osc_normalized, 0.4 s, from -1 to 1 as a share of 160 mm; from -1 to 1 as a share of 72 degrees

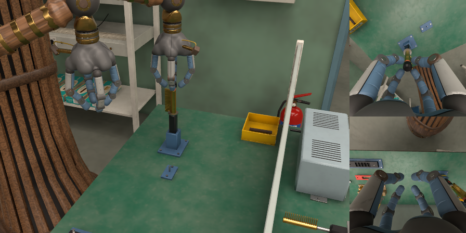R 572 -24 1074, 0 0 -100, 33 95 0, 36, tips 0 -28 179, 27 0 179, 0 28 179, -28 0 179. L 573 285 1032, 0 0 -100, 66 -76 0, 35, tips 0 27 179, 27 0 179, 0 -27 179, -27 -1 179. Camera 1369 -505 1550, -61 61 -50, 71 70 -1

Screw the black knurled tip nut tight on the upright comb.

[0.000, 0.000, 0.000, 0.000, 0.000, 0.000, 0.64, 0.000, 0.000, 0.000, 0.000, 0.000, 0.000, 0.000, 0.000, 0.000, 0.000, 0.000, 0.000, 0.002, 0.004, -0.007, 0.001, 0.002, -0.042, 0.78, 0.000, -0.044, 0.000, -0.051, 0.000, 0.002, 0.000, 0.050, 0.005, 0.042, 0.004, 0.001]
